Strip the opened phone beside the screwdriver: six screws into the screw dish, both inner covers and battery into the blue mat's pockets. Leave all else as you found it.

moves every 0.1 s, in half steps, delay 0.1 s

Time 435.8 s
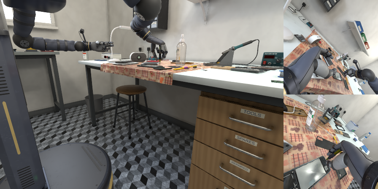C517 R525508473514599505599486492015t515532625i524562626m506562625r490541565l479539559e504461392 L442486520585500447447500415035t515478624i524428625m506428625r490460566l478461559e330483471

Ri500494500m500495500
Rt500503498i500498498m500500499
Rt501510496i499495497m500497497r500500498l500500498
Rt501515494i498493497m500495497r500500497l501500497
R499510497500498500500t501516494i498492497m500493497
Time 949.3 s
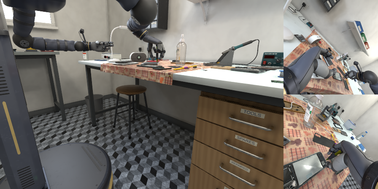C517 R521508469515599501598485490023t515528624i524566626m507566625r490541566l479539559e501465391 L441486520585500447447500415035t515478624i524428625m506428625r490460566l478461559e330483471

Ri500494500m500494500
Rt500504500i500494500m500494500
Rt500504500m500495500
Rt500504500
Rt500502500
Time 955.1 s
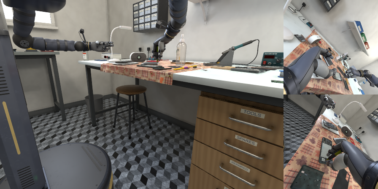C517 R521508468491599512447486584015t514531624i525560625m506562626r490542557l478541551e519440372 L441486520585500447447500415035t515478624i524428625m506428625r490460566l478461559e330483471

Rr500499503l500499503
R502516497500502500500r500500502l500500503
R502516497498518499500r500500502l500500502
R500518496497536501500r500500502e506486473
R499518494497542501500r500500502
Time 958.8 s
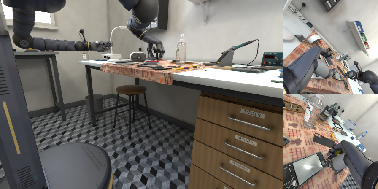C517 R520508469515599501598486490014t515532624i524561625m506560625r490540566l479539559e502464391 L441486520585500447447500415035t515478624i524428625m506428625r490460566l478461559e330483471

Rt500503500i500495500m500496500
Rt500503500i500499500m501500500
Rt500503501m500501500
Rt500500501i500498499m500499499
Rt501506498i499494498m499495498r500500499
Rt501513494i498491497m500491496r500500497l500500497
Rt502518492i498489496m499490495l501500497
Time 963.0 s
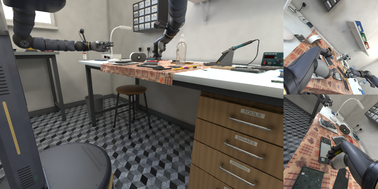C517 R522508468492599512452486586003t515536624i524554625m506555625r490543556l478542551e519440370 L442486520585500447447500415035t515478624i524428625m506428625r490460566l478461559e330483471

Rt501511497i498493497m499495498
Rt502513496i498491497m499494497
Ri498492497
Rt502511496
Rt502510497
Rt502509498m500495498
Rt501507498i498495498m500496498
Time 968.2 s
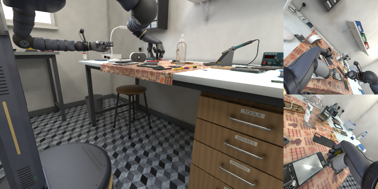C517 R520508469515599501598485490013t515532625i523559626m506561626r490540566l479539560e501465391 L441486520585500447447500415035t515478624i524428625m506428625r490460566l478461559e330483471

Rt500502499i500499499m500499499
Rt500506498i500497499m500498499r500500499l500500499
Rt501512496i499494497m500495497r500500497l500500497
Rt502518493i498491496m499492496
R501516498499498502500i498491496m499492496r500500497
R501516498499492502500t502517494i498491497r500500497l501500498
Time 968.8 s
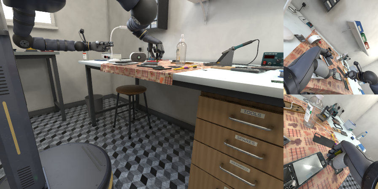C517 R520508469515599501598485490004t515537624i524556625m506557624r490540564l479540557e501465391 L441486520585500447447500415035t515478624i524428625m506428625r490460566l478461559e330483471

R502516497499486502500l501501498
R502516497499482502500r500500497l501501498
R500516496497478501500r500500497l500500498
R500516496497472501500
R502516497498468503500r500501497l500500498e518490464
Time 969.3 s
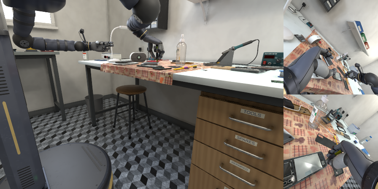C517 R520508469515599503599485504003t515538624i524556625m506556624r490540560l479540554e503464386 L441486520585500447447500415035t515478624i524428625m506428625r490460566l478461559e330483471

R503516495498464503500e520486461
R502516494499462502500e519486455
R502516494499460502500r499501499l500501499
R503516495499458502500
R503516495499456502500
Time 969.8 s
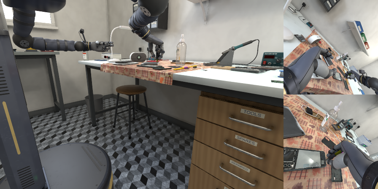C517 R520508468513599507592486536003t515538624i524556625m506556624r490541557l479541552e508460376 L441486520585500447447500415035t515478624i524428625m506428625r490460566l478461559e330483471

R503516495499456502500t501516493r500501499l500501499
R503516495497458501500
R503516495497458501500e514474466
R503516495499456502500e516470468
R503516495499458502500e514472471
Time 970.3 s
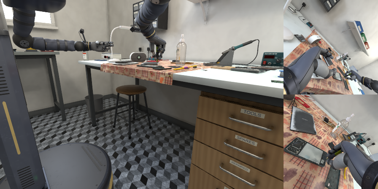C517 R521508468509599511570486570003t515538623i524556625m506556624r490542556l478542551e513454366 L441486520585500447447500415035t515478624i524428625m506428625r490460566l478461559e330483471

R503516495499458502500i498491496m500494498r500501500e513474480
R503518495499456502500e514470483
R503518495497456501500e515466491
R503518495497458501500
R502518497499458502500
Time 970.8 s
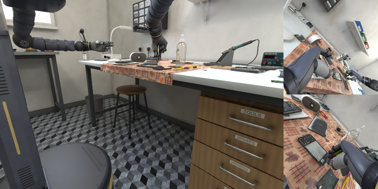C517 R521508468504599514536486592003t515538623i523556625m506556624r490543556l478542551e517444360 L441486519585500447447500415035t515478624i524428625m506428625r490460566l478461559e330483471

R502518497499458502500
R503518495497460501500
R503518495497464501500
R504518498497464501500
R504518498497464501500e495520508
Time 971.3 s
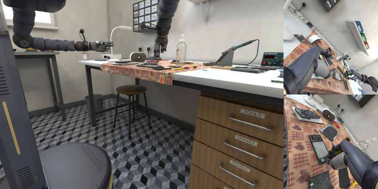C517 R521508467499599515500485599003t515538623i523556625m506556624r490543556l478542551e522432364 L441486520585500447447500415035t515478624i524428625m506428625r490460566l478461559e330483471

R504518498497462501500e487544506
R502518497499460502500e488540511
R502518497499464502500e491530518
R502516497497468501500
R501516498497472501500
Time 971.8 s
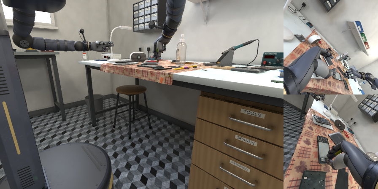C517 R522508467494599513466485593003t515538623i523556625m506556624r490543556l478542551e520438367 L442486519585500447447500415035t515478624i524428625m506428625r490460566l478461559e330483471

R501516498497476501500
R501516498498480499500
R501516498500486500500
R499516497499492502500
hold
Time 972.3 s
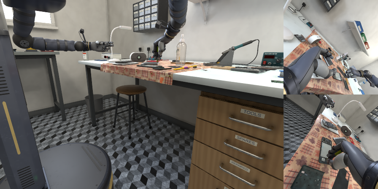C517 R522508467492599512448485584003t515537623i523556625m506556624r490543556l478542551e519441371 L442486520585500447447500415035t515478624i524428625m506428625r490460566l478461559e330483471

hold
Rt501513496i499493498m500495498
Rt500505498i499497499m500498499
Rt500499500i500501500m500501500
Rt500498500i500502500m500502500
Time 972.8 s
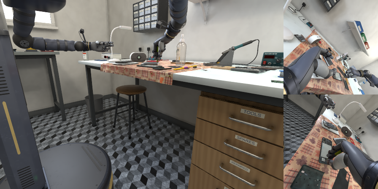C517 R522508468491599512447485584005t515536623i523556625m506556625r490543556l478542551e519441372 L442486520585500447447500415035t515478624i524428625m506428625r490460566l478461559e330483471

Rt500497500i500503500m500503500
Rt500497500i500504500m500504500
Rt500494500i500507500m500508500r500500503l500500502
Rr500500504l501498505
Rt501496501m501504501r500499504l501497505
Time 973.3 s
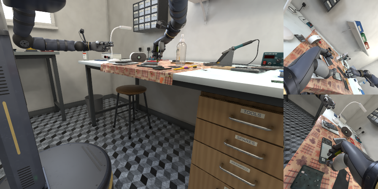C517 R521508468491599512447485584017t514531624i524562625m506563625r490543557l478542552e519441372 L441486520585500447447500415035t515478624i524428625m506428625r490460566l478461559e330483471

Ri500502501r500498506l501498505
R502516497498502499500r500499504l500500503
R500516496498516499500l500500502
R500518496498534499500r500500502l500500502
R499518497497542501500e507482474
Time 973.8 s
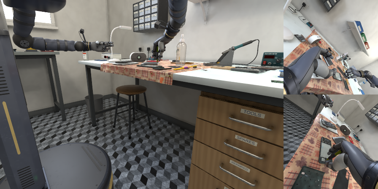C517 R521508468492599513455485588023t515528624i524566626m507566626r490542564l478540558e519441370 L442486520585500447447500415035t515478624i524428625m506428625r490460566l478461559e330483471

R498518496497542501500e510468480
R500518496498540499500r500499501e510464488
R499518494497540501500e509466497
R499518494497538501500r500499501e507474497
R495518497497534501500e500502493
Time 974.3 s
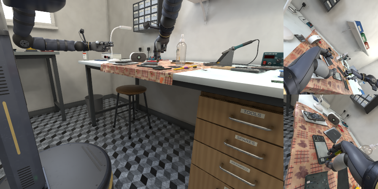C517 R521508467498599514492486599023t515528625i524566626m507566626r490541566l478539559e522432365 L441486520585500447447500415035t515478624i524428625m506428625r490460566l478461559e330483471

R495518497499532502500e490534482
R498518496499534502500e482556476
R500518496497536501500e477564480
R499518497496552500500
R498518499497570501500
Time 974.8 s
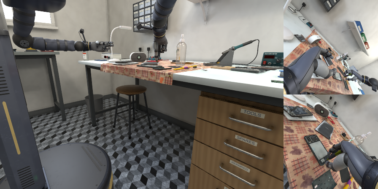C517 R521508467502599514525486596023t515528625i524566626m507565626r490540566l478539559e519439361 L441486519585500447447500415035t515478624i524428625m506428625r490460566l478461559e330483471

R500518500498580499500
R500518500498584499500
R499518502500584500500e467558559
R499518502499584502500e467548574
R499518502497584501500e460546584
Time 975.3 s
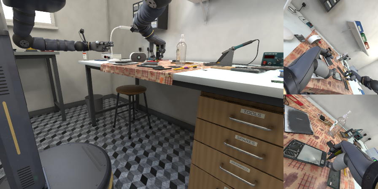C517 R521508468511599510584485553023t515528625i524566626m507565626r490540566l478539559e511457368 L441486519585500447447500415035t515478624i524428625m506428625r490460566l478461559e330483471

R499516502497582501500e455540588
R499516502497570501500e459528578
R499516502497554501500e467518562
R500516500497532501500
R501516498497514501500
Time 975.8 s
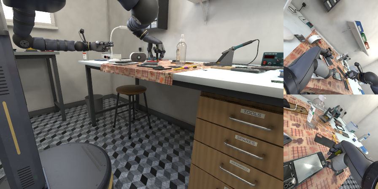C517 R520508469514599502599486493023t515528625i524566626m507565626r490540566l478539559e501465389 L441486520585500447447500415035t515478624i524428625m506428625r490460566l478461559e330483471

hold
hold
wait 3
Rt500505500i500494500m500494500
hold
Rt500505500i500493500m500494500
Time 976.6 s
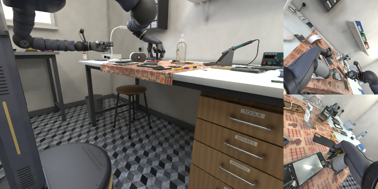C517 R520508469515599501598485490021t515529625i524564626m507564626r490540566l478539559e500465391 L441486520585500447447500415035t515478624i524428625m506428625r490460566l478461559e330483471

Rt500505500i500494500m500494500
Rt500505500
Rt500501499i500497499m500499499
Rt500504498i499496498m499497498r500500499
Rt501510496i499494497m499494497r500500497l500500497
R499516497t501515495i498492497m499492496l501500497
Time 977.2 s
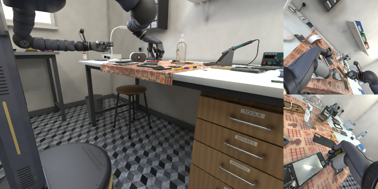C517 R521508469515599501598485490007t516535624i524557626m506558625r490540566l478539559e500465391 L442486520585500447447500415035t515478624i524428625m506428625r490460566l478461559e330483471

Ri498492497r500500497
R499514497t501514495i498492497r500500497l501501498
R501510498i498491497r500500497l501500498
R500508500r500500497l500500498
R500504500r500500497l500500498
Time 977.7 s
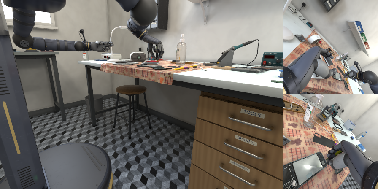C517 R520508469515599501598485490003t516538623i524556625m506556624r490540561l479540555e500465391 L442486520585500447447500415035t515478624i524428625m506428625r490460566l478461559e330483471

R500502500
R500500500i498490496r500501497l500501498
R500498500
R500496500
R502494501t500514495m500494498r499501499l500501499
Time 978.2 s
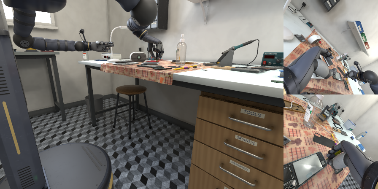C517 R520508469514599500598486490003t516538623i524556625m506555624r491541557l479541552e500465391 L442486520585500447447500415035t515478624i524428625m506428625r490460566l478461559e330483471

R502492501
R500492500
R500494500t501515495r500502499l500500499
R501496498
hold
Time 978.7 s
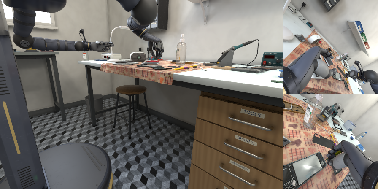C517 R520506469514599500598486490003t515537624i524555625m506555625r490542556l478542551e501465391 L442486520585500447447500415035t515478624i524428625m506428625r490460566l478461559e330483471

hold
Rt501514495i498491497
hold
Rt501512495i498492497
Rt501511496m500495498
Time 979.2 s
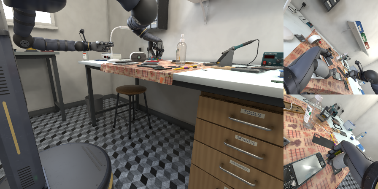C517 R521506469514599500598486490002t515538624i524555625m506555625r490543556l478542551e501465391 L442486520585500447447500415035t515478624i524428625m506428625r490460566l478461559e330483471

Ri498494498
hold
Rt502511496m500495497
hold
hold
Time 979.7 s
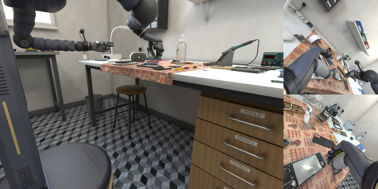C517 R521506469514599500598486490003t515537624i524555626m506555625r490543556l478542551e501465391 L442486520585500447447500415035t515478624i524428625m506428625r490460566l478461559e330483471

hold
R504492486505500496500t501513496i498492497m500494498
R511488469509500489500
R519492448514500485500t501514495m500494497
R524500437517502480500t501513496m500494497
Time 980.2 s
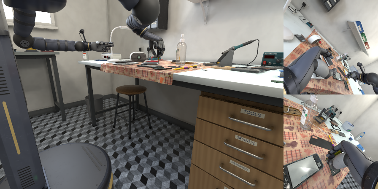C517 R522504464520598505598481489003t515537624i524555626m506555625r490543556l478542551e502465387 L442486520585500447447500415035t515478624i524428625m506428625r490460566l478461559e330483471

R519510448515502484500t501511497i498493498m500495498e509502434
R511516469508500491500t501509497i498494498m500496498
R506518487503500495500t501508497i498495498
R502518497t500506498i499496498m500497498
R500514500t500505499m500498499r500499501l501500501
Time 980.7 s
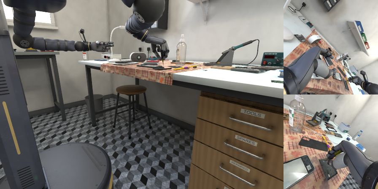C517 R526507455530594514595472486003t515536624i524555626m506555625r490543556l478542551e504466372 L442486520585500447447500415035t515478624i524428625m506428625r490460566l478461559e330483471

R500508500t500507498r500499502l501500502
R500504500t501509497i498495498m500496498r500500501l501500501
R502504501499500502500
R506502506491500511500r500501499l500500499
R511498509483498520500t501509497i499494498m500495498
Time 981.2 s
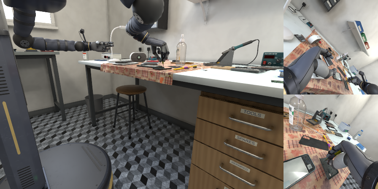C517 R527509455528595513595473487003t515537624i524555626m506555625r490543557l479542552e503467372 L442486520585500447447500415035t515478624i524428625m506428625r490460566l478461559e330483471

R514496511480498523500t501511497i499493498m500494498
R514498511480500523500t501512496
R511500512479498522500m500494497
R512500510479498522500t501509497i498494498m500495498e509480537
R514500511480498523500t501506498i498496498m500497498e508478539
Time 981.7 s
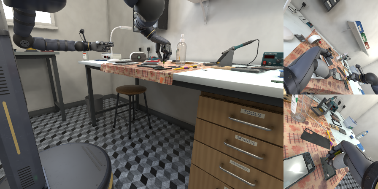C517 R529509457507600494599492491003t515537624i525555626m506555625r490543556l478541551e505464380 L442486520585500447447500415035t515478624i524428625m506428625r490460566l478461559e330483471

R514502511480498523500t501505499i499496499r500499500l500500501e505480541
R511502512480500523500t501504499i499497499m500498499r500499502
R511502512481500521500t501505499i499496499l501499502
R507502507490498512500r500499502
Rt500504499i499497499r500499502l501499502
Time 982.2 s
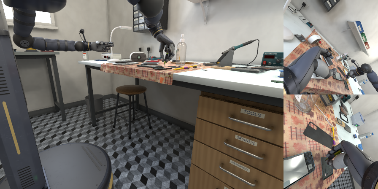C517 R532510460486596476599512492004t515536624i524555626m506555626r490542558l478541553e506458392 L442486520585500447447500415035t515478624i524428625m506428625r490460566l478461559e330483471

R499500497500500500500t500503499m500498499
Rt500502499r500500502l500500502
Rm500499499r500500502l500500502
Ri499498499r500499502
Rt501505499i499497499m500497499
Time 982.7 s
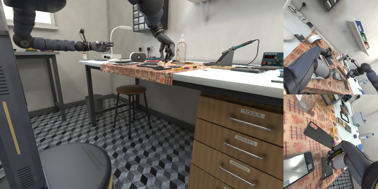C517 R532510460486596476599513492005t515535624i524555626m506556625r490541561l479540556e506458393 L442486520585500447447500415035t515478624i524428625m506428625r490460566l478461559e330483471

Rt501508498i499495498m500496498r500500499l500500499
R499500497t501511497i498494498m500495498r500500497l500500498
R498500496498500499500t501509497
R496498495t501508498m500496498r500500497l501501498
R495496497501500498500t501506498i499495498r499501498l501501498
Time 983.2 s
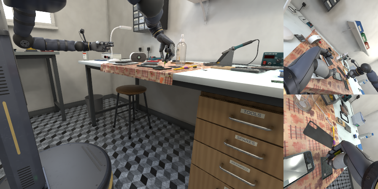C517 R532510459486596475599512492003t515537624i524555626m506555625r491541559l478540554e506458392 L442486520585500447447500415035t515478624i524428625m506428625r490460566l478461559e330483471

R495494497502500497500m500497499l500501498
R494490494507500493500t500505499i499496499l500500499
R493486493509500489500r500501501l500500501
R493486493510500488500
R494488494509500489500t500504499r500500501
